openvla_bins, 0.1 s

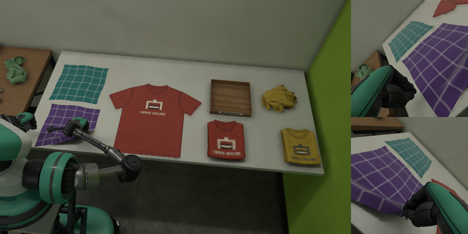R -505 79 1612, -2 57 82, -8 -82 57, 0, tips 14 43 124, 22 51 126, 3 49 125, -12 47 122, -28 49 109. L -752 57 1618, -2 56 83, -26 80 -55, 0, tips 14 -47 123, 22 -52 126, 4 -49 124, -12 -51 122, -28 -53 109. Base. Camera 2262, 2 -57 -82

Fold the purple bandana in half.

129 125 128 128 128 128 0 128 128 128 128 128 128 128 128 128 128 128 128 128 128 128 129 125 128 128 129 129 0 127 135 132 128 124 130 128 126 130 128 128 128 128 128 128 128 128 128
